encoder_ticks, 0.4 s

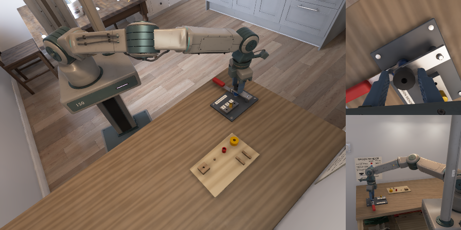R joints -38 79 56 53 120 -71 4, 412 588 63, 0 0 -100, 98 -19 0, 43. Torso joints 561. Camera 868 159 675, -60 15 -79, 42 89 -16
1613,2947,2685,2654,3418,1240,2092,43,561

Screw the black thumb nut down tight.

1626,2971,2745,2652,3357,1212,1518,43,561
